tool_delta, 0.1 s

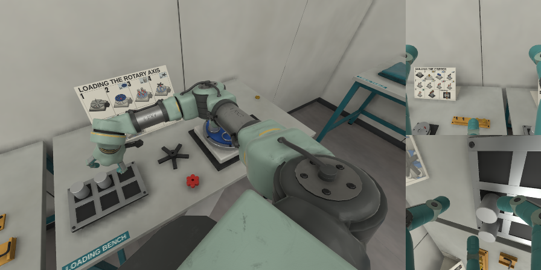R -333 534 381, -40 88 24, -8 22 -97, 68, tips 0 -42 147, 36 21 147, -36 20 147. L -555 40 -55, -64 7 76, 67 -43 61, 142, tips 0 82 147, 71 -41 147, -71 -41 147. Base. Head -46 46. Camera 674, 0 72 70, 100 0 0

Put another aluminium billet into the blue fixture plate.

R466529521500495493501i500499500m500500500 L500500500500500500500 B500500500 E501500
